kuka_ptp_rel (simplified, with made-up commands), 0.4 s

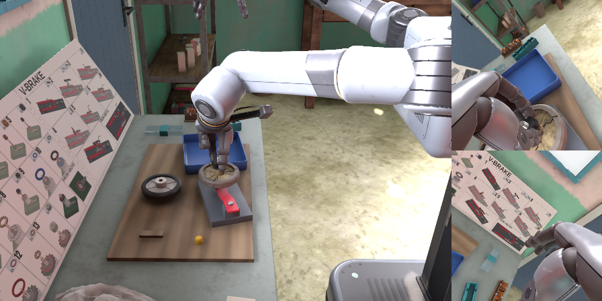R joints 84 71 -39 89 -103 96 -146, 574 -193 332, 0 0 -100, 100 0 0, 96, tips 17 -13 122, 29 106 123, 6 107 125, -18 107 121. L joints 102 74 -99 103 136 -49 -47, 568 146 97, 0 0 -100, -21 98 0, 17, tips 19 -30 123, 25 -62 124, 6 -64 124, -14 -43 56. Torso joints 469. Camera 521 952 581, 4 -87 -49, -100 -3 -1

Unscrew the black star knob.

R: PTP_REL {A1 -0.11, A2 0.01, A3 -0.03, A4 0.21, A5 -0.05, A6 -0.08, A7 0.15}
L: PTP_REL {A1 17.01, A2 2.02, A3 -23.12, A4 15.50, A5 -31.65, A6 20.41, A7 55.45}
L: GRIP(2.1)
L: SET_thumb({thumb_x -1.2, thumb_y 0.4, thumb_z 0.5})
SET_torso({t1 1.5})
